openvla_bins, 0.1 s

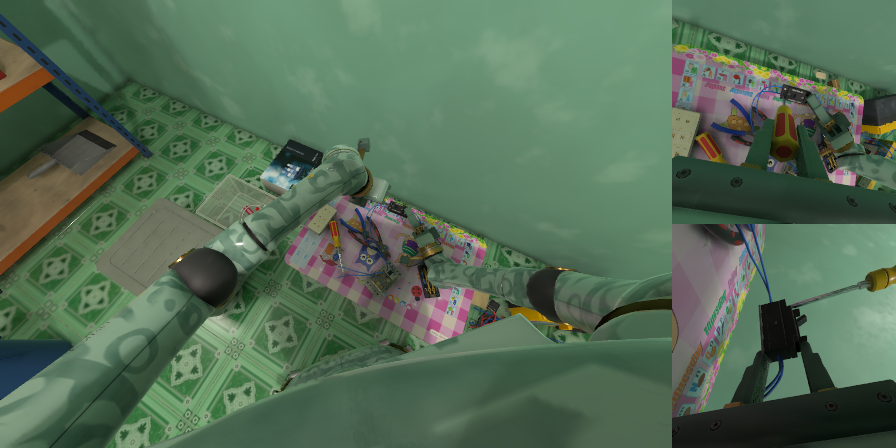R 240 -36 735, -36 -86 36, -41 -20 -89, 38. L 106 -75 602, 45 12 89, 82 35 -46, 25. Camera 1013, 0 -40 -92

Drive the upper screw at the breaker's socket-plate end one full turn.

128 128 128 128 128 128 66 129 128 129 128 128 128 36
